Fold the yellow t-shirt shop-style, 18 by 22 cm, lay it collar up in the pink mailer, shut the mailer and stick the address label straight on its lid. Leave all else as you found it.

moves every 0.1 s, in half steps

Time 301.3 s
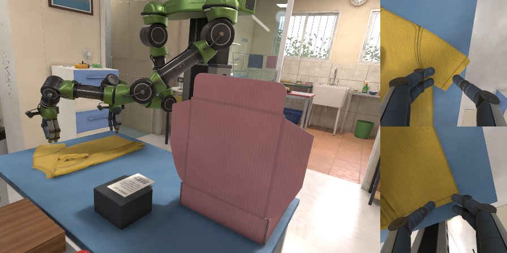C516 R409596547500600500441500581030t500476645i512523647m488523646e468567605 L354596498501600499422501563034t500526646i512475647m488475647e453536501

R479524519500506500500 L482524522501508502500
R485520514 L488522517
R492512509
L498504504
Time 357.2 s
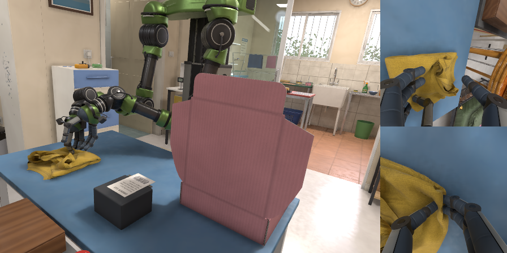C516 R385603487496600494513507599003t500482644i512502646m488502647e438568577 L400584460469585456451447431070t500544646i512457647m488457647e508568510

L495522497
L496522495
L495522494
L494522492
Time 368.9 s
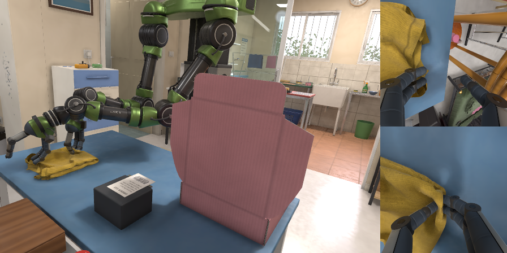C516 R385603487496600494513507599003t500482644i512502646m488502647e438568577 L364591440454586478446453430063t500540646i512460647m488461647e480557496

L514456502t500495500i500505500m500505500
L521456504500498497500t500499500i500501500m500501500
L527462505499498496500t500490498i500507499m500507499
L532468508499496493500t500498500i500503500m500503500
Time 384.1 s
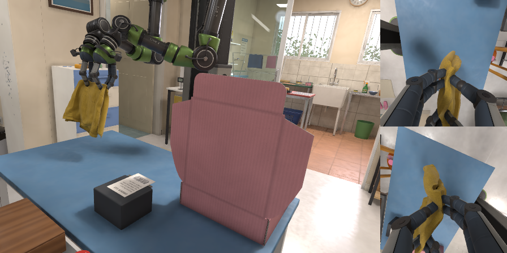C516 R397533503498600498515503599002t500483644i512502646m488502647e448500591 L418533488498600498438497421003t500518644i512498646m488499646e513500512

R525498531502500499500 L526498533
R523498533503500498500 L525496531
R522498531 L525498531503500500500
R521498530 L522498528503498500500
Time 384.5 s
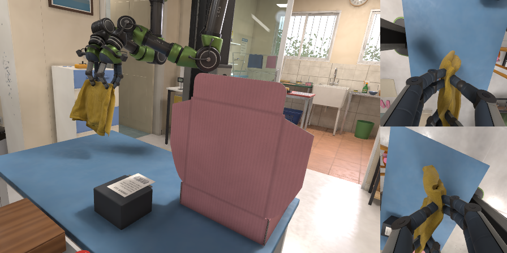C516 R401533509499600499515501599002t500483644i512502646m488502647e451500596 L423533494499600499439499421003t500518644i512498646m488499646e517500512

R521498527 L520498525
R519498524502500499500 L517498522502500499500
R515498519 L515498519502500499500
R511498514 L512498516
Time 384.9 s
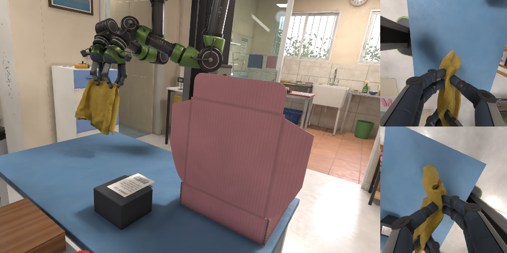C516 R404533513500600500515500599002t500483644i512502646m488502647e453500600 L425533498499600500439500421003t500518644i512498646m488499646e519500513

R507498509
hold
hold
hold
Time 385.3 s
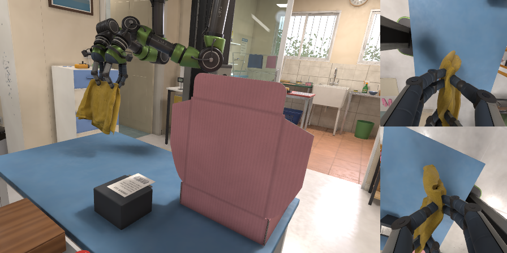C516 R404533514500600500515500599002t500483644i512502646m488502647e454500601 L426533498500600500439500421003t500518644i512498646m488499646e520500513

L501498502
B498503500
B493510500
B485520500
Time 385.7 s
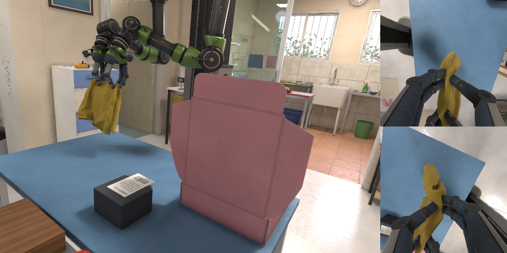C516 R406533514500600500515500599002t500483644i512502646m488502647e456500600 L428533498500600500439500421003t500518644i512498646m488499646e522500512

B477530500
B471538499
L514496499 B466545499
B462550499
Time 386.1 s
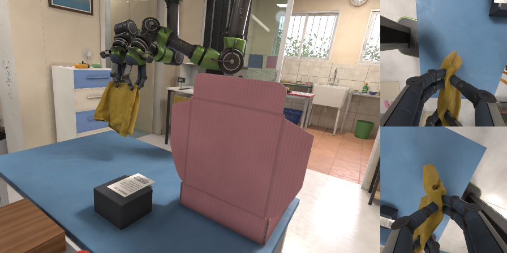C516 R428533511500600500515500599002t500483644i512502646m488502647e475500598 L450532495500600500439500421003t500518644i512498646m488499646e541500509

B460552500
B460553500
B462551499
B464548499
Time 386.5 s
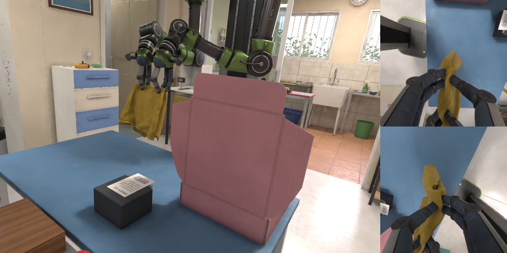C516 R452533507500600500515500599002t500483644i512502646m488502647e502500593 L474532491500600500439500421003t500518644i512498646m488499646e568500505

B468543499
B473536500
B479527500
B486518500
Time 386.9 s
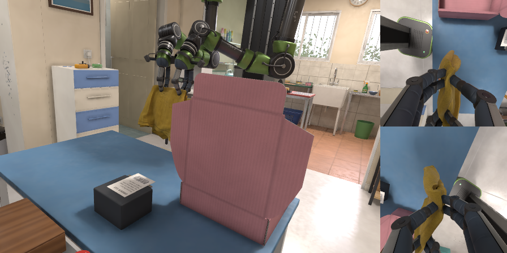C516 R473532503499600500515500599002t500483644i512502646m488502647e521500590 L494532488499600501439500421003t500518644i512498646m488499646e587500502

hold
hold
hold
hold
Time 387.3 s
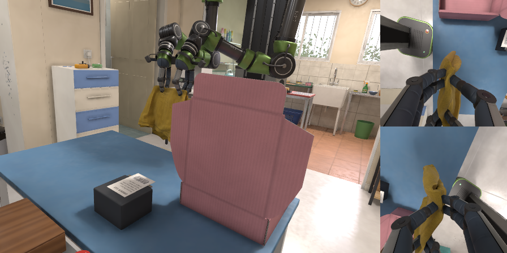C516 R473533504500600500515500599002t500483644i512502646m488502647e524500590 L495533488500600500439500421003t500518644i512498646m488499646e589500502

hold
hold
hold
hold
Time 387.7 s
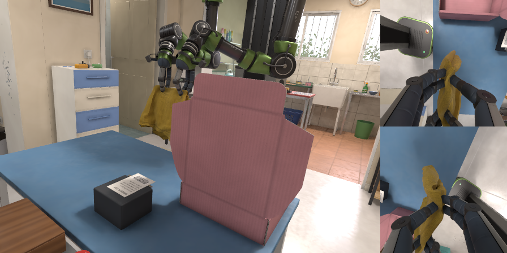C516 R474533503500600500515500599002t500483644i512502646m488502647e524500590 L496532488499600500439500421003t500518644i512498646m488499646e589500502

hold
hold
hold
hold
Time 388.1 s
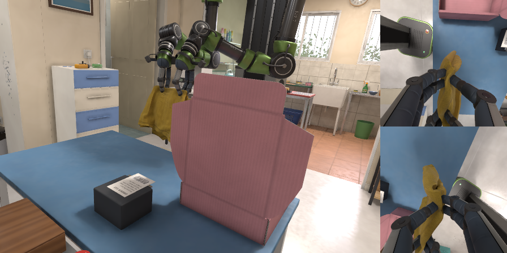C516 R473533503500600500515500599002t500483644i512502646m488502647e524500589 L495533488500600500439500421003t500518644i512498646m488499646e589500502

hold
hold
hold
hold
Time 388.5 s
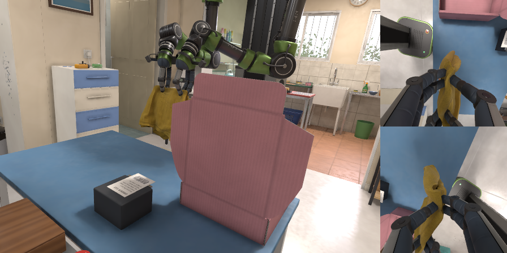C516 R474533503500600500515500599002t500483644i512502646m488502647e524500590 L495533488500600500439500421003t500518644i512498646m488499646e589500502

hold
hold
hold
hold
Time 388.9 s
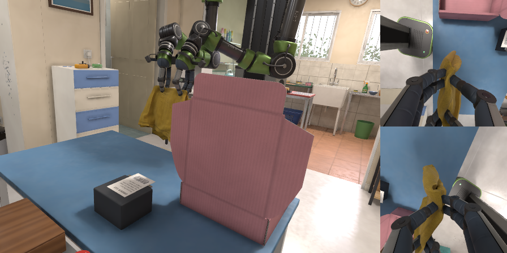C516 R474533503500600500515500599002t500483644i512502646m488502647e524500590 L495533488500600500439500421003t500518644i512498646m488499646e589500502

B499502500
B497508500
B493517500
B489527500
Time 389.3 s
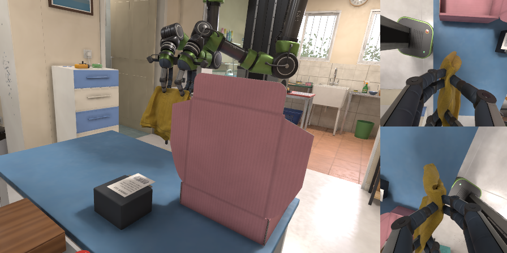C516 R476533503500600500515500599002t500483644i512502646m488502647e527500588 L497533487500600500439500421003t500518644i512498646m488499646e593500500

B485536500
B481545500
B478552500
B476557500
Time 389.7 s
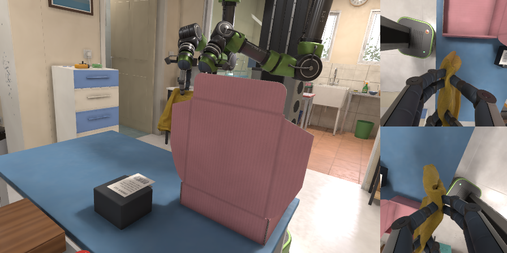C516 R498533493500600500515500599002t500483644i512502646m488502647e545500581 L519533477500600500439500421003t500518644i512498646m488499646e611500492

B475560500
B474563500
B474564500
B474564500
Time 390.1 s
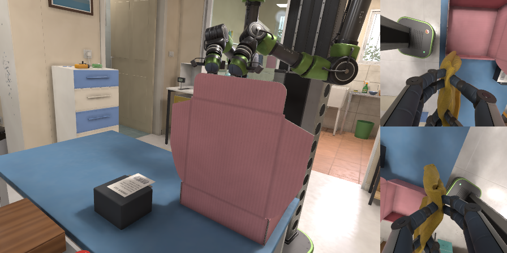C516 R524533481500600500515500599002t500483644i512502646m488502647e571500569 L545533466500600500439500421003t500518644i512498646m488499646e636500481

B474562500
B476559500
B478554500
B480547500
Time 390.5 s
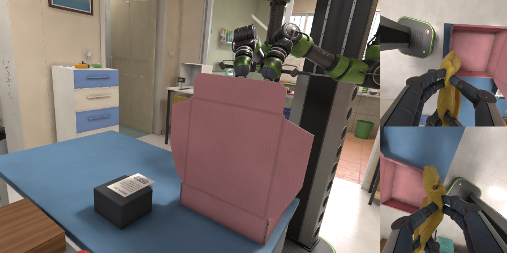C516 R549533470499600500515500599002t500483644i512502646m488502647e596500558 L570532455499600501439500421003t500518644i512498646m488499646e661500470

B483539500
B487531500
B491522500
B495513500
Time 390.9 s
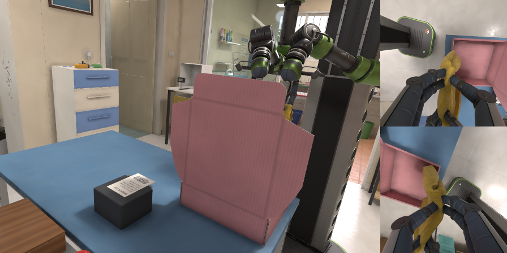C516 R561533465499600500515500599002t500483644i512502646m488502647e609500552 L582532450499600501439500421003t500518644i512498646m488499646e675500464

hold
hold
hold
hold
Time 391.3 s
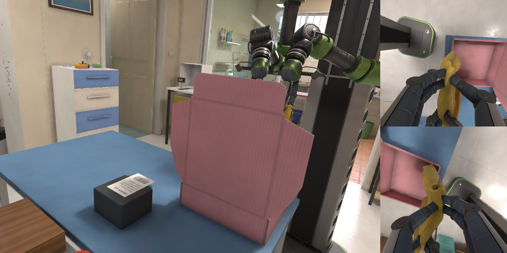C516 R560533465500600500515500599002t500483644i512502646m488502647e610500551 L581533450500600500439500421003t500518644i512498646m488499646e676500463

hold
hold
hold
hold
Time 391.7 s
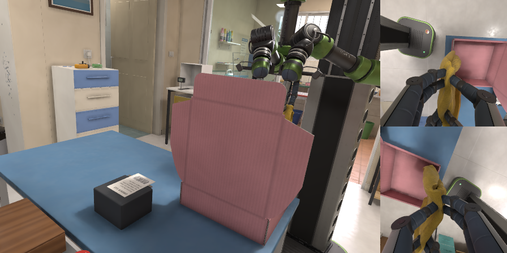C516 R560533465500600500515500599002t500483644i512502646m488502647e611500551 L582532450500600500439500421003t500518644i512498646m488499646e676500463

hold
hold
hold
hold
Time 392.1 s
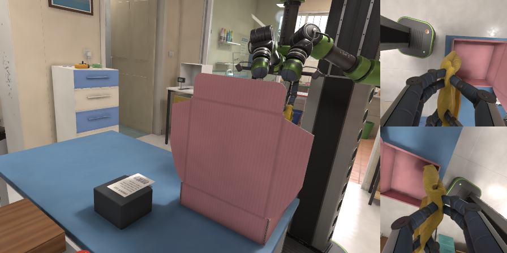C516 R560533465500600500515500599002t500483644i512502646m488502647e611500551 L582533450500600500439500421003t500518644i512498646m488499646e676500463

hold
hold
hold
hold
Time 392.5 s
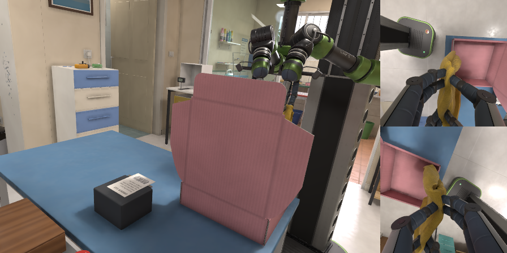C516 R560533465500600500515500599002t500483644i512502646m488502647e611500551 L582533450500600500439500421003t500518644i512498646m488499646e676500463

R501500502502500499500 L501500502502500499500
R504500502505500496500 L504500502505500496500
R505498503508500494500 L505500503508500494500
R505498503511500491500 L507498502511500491500
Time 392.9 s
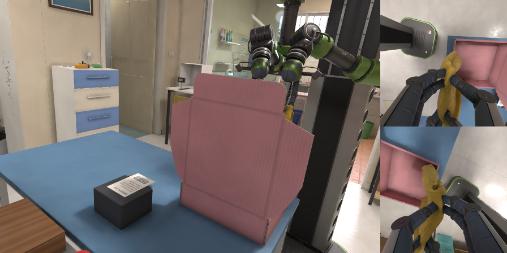C516 R561533466502600503515497599002t500483643i512502646m488502647e610500550 L582533450502600504439504421003t500518644i512498646m488499646e675500463

R507500505514500489500 L505500503513500490500
R507502505517500489500 L508500504516500488500
R508502504517500489500m500474484 L507500505517500489500
R508500504517500489500 L508500507519500488500
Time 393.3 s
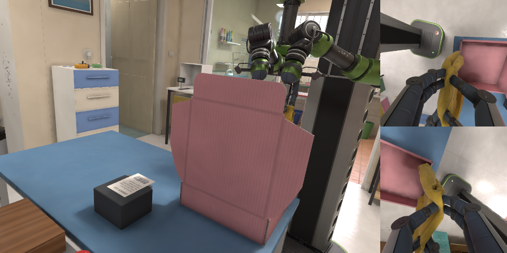C516 R562533466509599513515486598002t500483643i512502646m488502647e607500546 L583533451509599513439516422003t500518644i512498646m488499646e672500463

R508500504517500486500 L508500507516500488500
R508500507517500486500 L509500505517500486500
R507500505517500486500t500527486 L508500504516500488500
R507500505517500486500 L508500504517500486500
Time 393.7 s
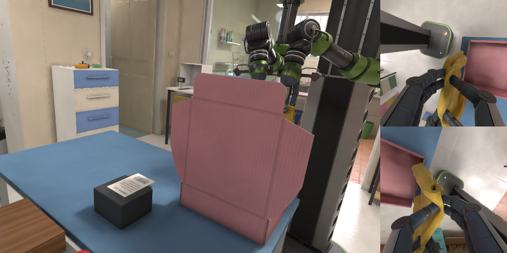C516 R563534467517596523513475596002t500484643i512502646m488502647e603500541 L585533452516596523441528424003t500518643i512498646m488499646e668499462

R508500504517500489500 L508502504517500486500
R508500504517500489500 L507500505516500488500
R508500504515500490500 L507500505515500490500
R507500505514500489500 L507500505513500490500t500472486
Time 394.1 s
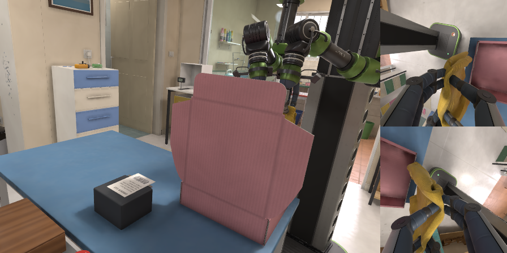C516 R564534468523592532511465593002t500484643i512502646m488503648e600500536 L586533453523592532444540428003t500517643i512497646m488498646e665499461

R507500505511500491500 L505500503511500491500
R505500503509500493500 L505500503509500493500
hold
hold
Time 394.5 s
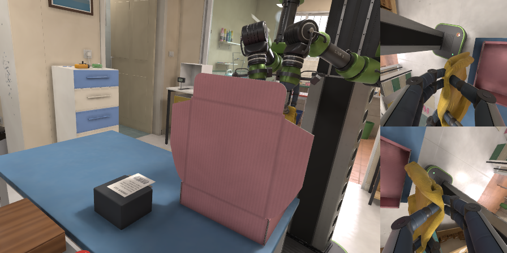C516 R565534469527589537509460591002t500484643i512502646m488503648e598500533 L586534453527589537445545430003t500517643i512497646m488498646e663498460

Li500523486
L503498500
hold
hold
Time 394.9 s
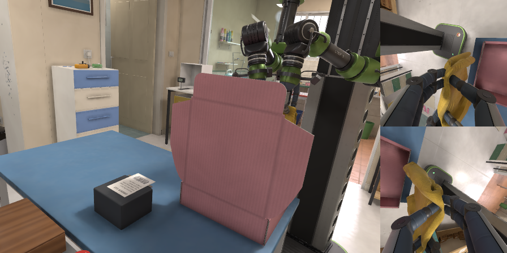C516 R565534469527589537509460591002t500484643i512502646m488503648e598500533 L586534453527589537445545430002t500517643i512497646m488498646e663498460

hold
hold
hold
hold
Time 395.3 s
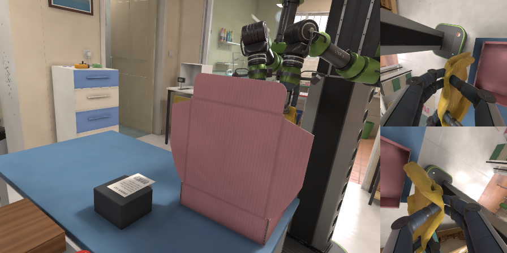C516 R565534469527589537509460591002t500484643i512502646m488503648e598500533 L586534453527589537445545430003t500517643i512497646m488498646e663498460

hold
hold
hold
hold
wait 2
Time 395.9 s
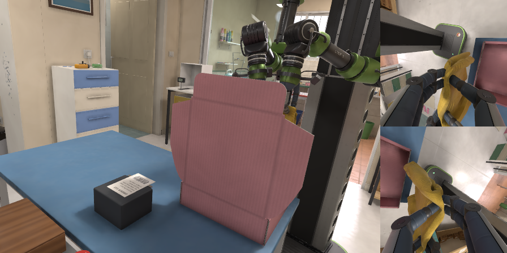C516 R565534469527589537509460591002t500484643i512502646m488503648e598500533 L586534453527589537445545430003t500517643i512497646m488498646e663498460

R501506502e499506498 L501506502e500506500
R501520502e499522498 L501520502e500522500
R501538502e500538500 L501538502e500538500
R501552502e500548500 L503552500e500548500
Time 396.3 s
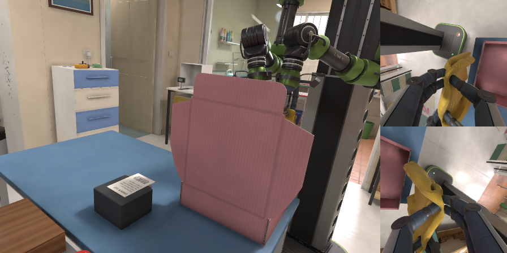C516 R565537469527589537509460591002t500484643i512502646m488503648e598502533 L586537453527589537445545430003t500517643i512497646m488498646e663501460

R501554502e500550500 L503554500e500550500
R503548500e499550498 L503548500e500550500
R503532500e498540497 L501532502e497540500
hold
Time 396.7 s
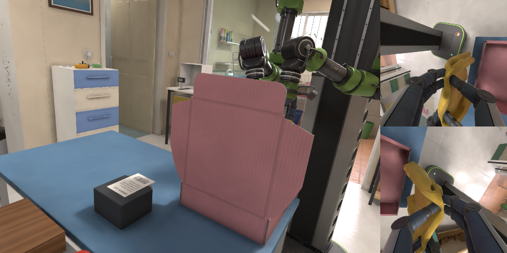C516 R565546469527589537509460591002t500484643i512503646m488503648e598511533 L586546453527589537445546430002t500517643i512497646m488498646e663510460

hold
hold
hold
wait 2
R504500505499500498500 L505502503
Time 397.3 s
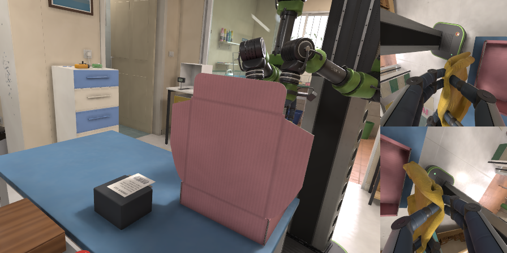C516 R565546469527589537509460591002t500484643i512503646m488503648e598512533 L586546453527589537445545430002t500517643i512497646m488498646e663511460

R507502509 L508504507
R510506513498502497500 L510506510
R511508514498502494500 L511508511502498499500
R510510513497502492500 L511510511
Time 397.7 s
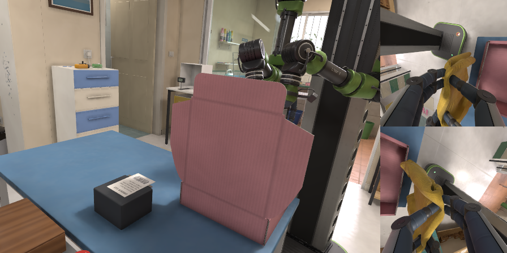C516 R566547470529589535509461591002t500484643i512502646m488503648e599512535 L588547455527589537446546430002t500517643i512497646m488498646e665511460

R510510513495502491500 L510512513
R507514509495502491500 L507514509503500500500
R506516508495502491500 L508518507
R501520502495502491500 L503522500
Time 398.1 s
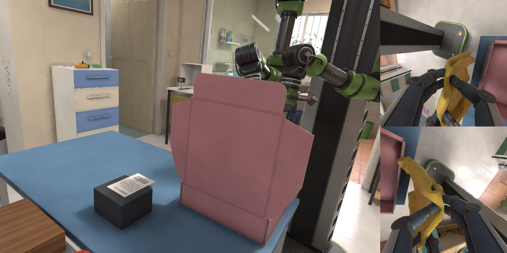C516 R567550472534588533508463592002t500484643i512502646m488503648e600512537 L589550456527588538446547430002t500517643i512497646m488498646e666511461

R498524497495502491500 L499526496
R491528489494502492500 L493528488
R488528484495502494500 L489526483
R485522481496502495500 L487522480
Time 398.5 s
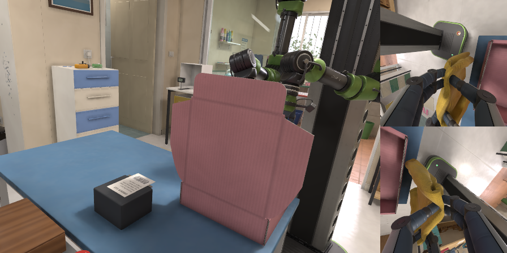C516 R565555470539587530507465593002t500484643i512502646m488503648e599512536 L587555454527588539446547430002t500517643i512497646m488498646e666511461

R486514478496502495500 L486514478
R484508477496502498500 L484508477498500501500
R483504475 L483504475
R483502475497500502500 L483502475497500502500
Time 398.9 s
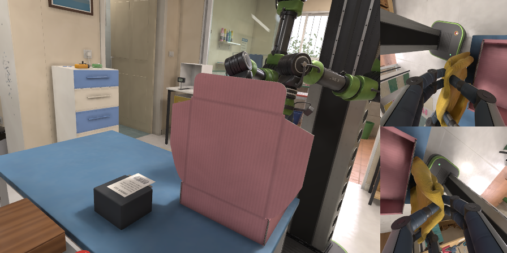C516 R562557466541587528508466594002t500484643i512502646m488503648e596512533 L584557450527588538446547430002t500517643i512497646m488498646e663511459

R482502474 L483502472
R481502472 L482502471
R481500469498500501500 L478500469498500501500
R480500468 L479502470498500501500
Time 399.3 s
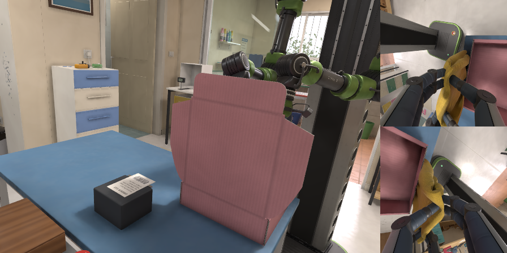C516 R559557460540588527508467594002t500484643i512502646m488503648e593511529 L581557444526589537445546430002t500517643i512497646m488498646e659510458

R478500469497500502500 L478500469
R478500469 L481502469497500502500
R481502472 L479500470
R481502472497500502500 L481502472497500502500
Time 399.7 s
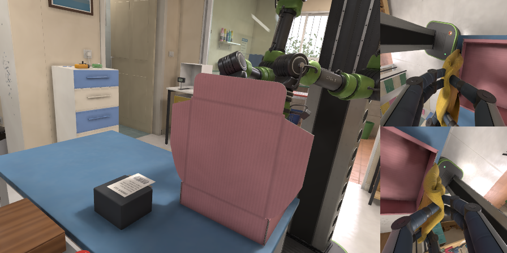C516 R555558455539588526508468595002t500484643i512502646m488503648e589509524 L577558439525590536445544429002t500517643i512497646m488498646e655509456

R482504474 L481502472
R482504474495502504500 L483506472497500502500
R482506474495502504500 L482506474495500504500
R482508474495502504500 L483510475494500505500
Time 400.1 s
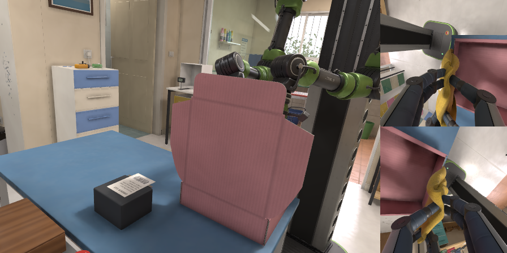C516 R551559450538589524509471595002t500484643i512502646m488503648e587508521 L573559434524591535444542428003t500517643i512497646m488498646e652508454

R483510475495500504500 L483510475494500505500
R486512476495500504500 L486512476495500504500
R484514477494500505500 L484512477495500504500
R486514478494500505500 L486514478495500504500
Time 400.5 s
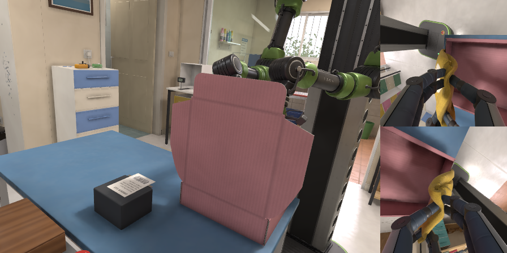C516 R548561445536591521510474596002t500484643i512502646m488503648e584507518 L570561430522592532444539427003t500517643i512497646m488498646e650507453

R487514480 L487514480495500504500
R489512483495500504500 L489512483495500504500
R490510485 L490510485
R492510486497500502500 L492510486497500502500
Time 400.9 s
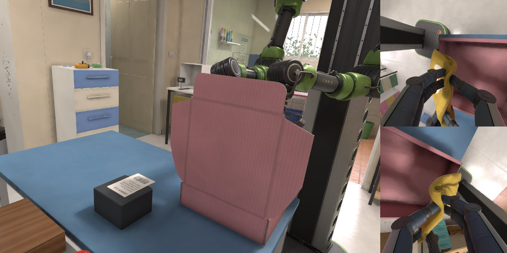C516 R546564442534592519510476597002t500484643i512502646m488503647e583506516 L568564426521593530443536426003t500517643i512497646m488498646e648506452

R493508488497502502500 L493508488497500502500
R493508491 L494508489
R494506492497500502500 L495506491497500502500
hold
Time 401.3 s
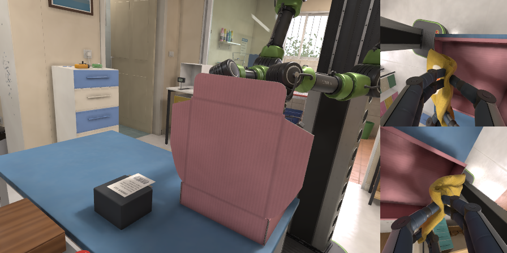C516 R544565440534592518511477597002t500484643i512502646m488503647e582505515 L566565424520594528442534426003t500517643i512497646m488498646e647505451

hold
hold
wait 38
R500500497 L499502498
R499502496498500501500 L496504495498500501500
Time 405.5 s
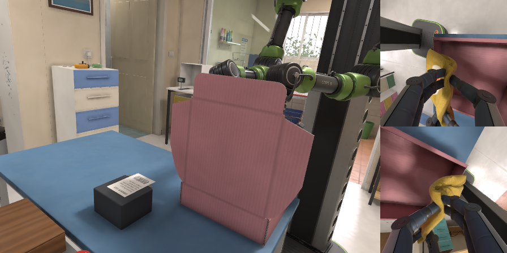C516 R544566440533593518511478597002t500484643i512502646m488503647e582505514 L566566424519594528442534426003t500517643i512497646m488498646e647505451

R495504491497502502500 L494504492
R494506489 L494506489497500502500
R491508489495500504500 L493506488495500504500
R490510487495500504500 L492510486494500502500
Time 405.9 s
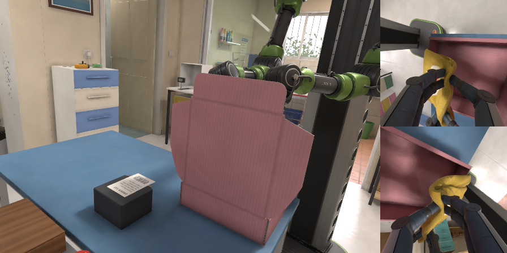C516 R543567438532593516511480597001t500484643i512502646m488502647e581505513 L565567422518595526442532425003t500517643i512497646m488498646e646505451

R490510485494500505500 L489510486494500502500
R489512483494502505500 L488512484494500505500
R488514481494502505500 L488514481494500505500
R487516480494502505500 L487516480492500506500
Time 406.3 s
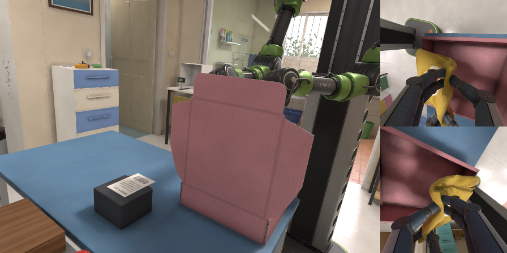C516 R540570434530595512513483598001t500484643i512502646m488502647e580504512 L562570419516596523441528424003t500517643i512497646m488498646e645504450

R487516480494500505500 L487516480492500506500
R487518480492500506500 L487518480492500506500
R487518480492500506500 L487518480492500506500
R487518480491502505500 L485520481492500506500
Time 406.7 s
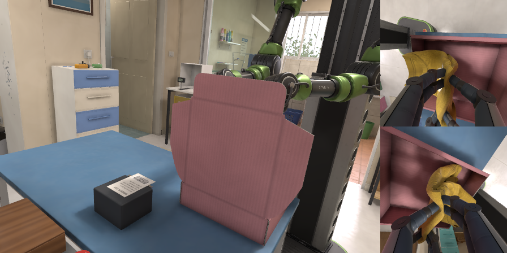C516 R538573430527596508513488598001t500484643i512502646m488502647e579503510 L559573415513597518441522423003t500517643i512497646m488498646e643504449

R487518480489502506500 L487520480491500507500
R485518481489502509500 L487520480489500506500
R486520483489502509500 L488520481488500507500
R488520481489502509500 L488518481489500509500
